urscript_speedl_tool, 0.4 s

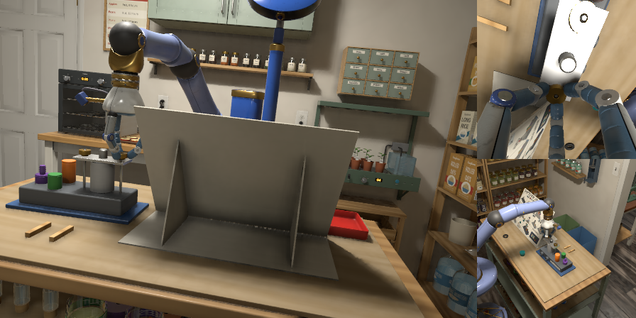R -255 156 764, 0 100 1, 32 -1 95, 21, tips 0 -19 147, 16 10 146, -15 9 146. Base. Camera 313, 2 18 98, 99 -11 0

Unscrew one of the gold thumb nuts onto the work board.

speedl(in_tool([0.003, -0.001, -0.013, 0.00, 0.00, 0.20]), a=5)
rq_move(220)
set_thumb([0.000, -0.030, 0.012])
set_index([0.016, 0.025, 0.009])
set_middle([-0.021, 0.017, 0.011])
set_base([0.000, 0.000, 0.000])
